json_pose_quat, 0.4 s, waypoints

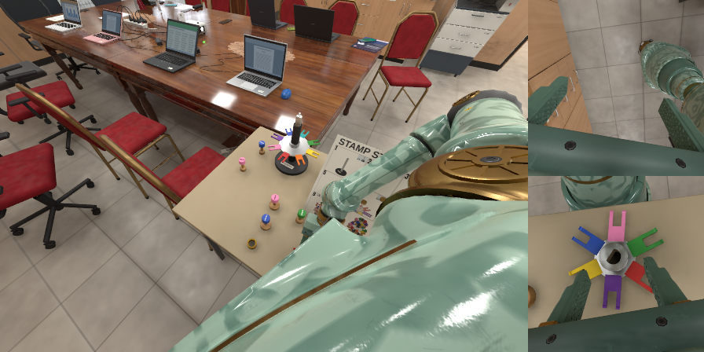R 140 -247 842, -24 47 -85, 89 46 0, 64. L 170 502 1313, 0 0 -100, 0 -100 0, 110. Base. Head -37 53. Camera 107 -44 1423, 49 -36 -79, -60 -80 0
{"right": {"position": [0.140, -0.247, 0.842], "rotation": [0.235, -0.499, -0.822, -0.142], "gripper": 0.064}, "left": {"position": [0.170, 0.502, 1.313], "rotation": [0.000, 1.000, 0.000, 0.000], "gripper": 0.110}, "base": [0.000, 0.000, 0.000], "head": [-0.638, 0.919]}

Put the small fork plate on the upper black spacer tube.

{"right": {"position": [0.122, -0.225, 0.801], "rotation": [0.235, -0.498, -0.823, -0.142]}}
